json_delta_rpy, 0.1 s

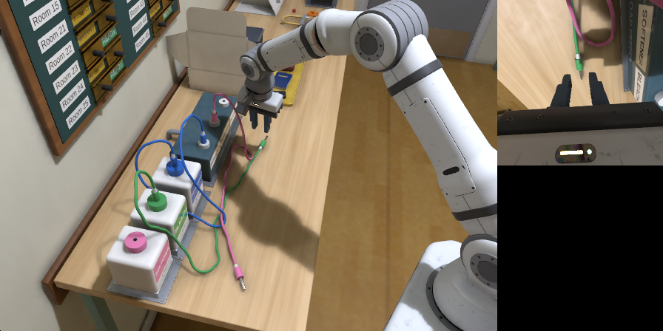R 682 -197 88, 5 -17 -98, 98 19 1, 26. Camera 173 573 825, 42 -59 -69, -81 -59 1

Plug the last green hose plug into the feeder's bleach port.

{"arm": {"position": {"x": 0.2, "y": -0.1, "z": -5.3}, "rotation": {"roll": -0.5, "pitch": 0.1, "yaw": 0.1}}}
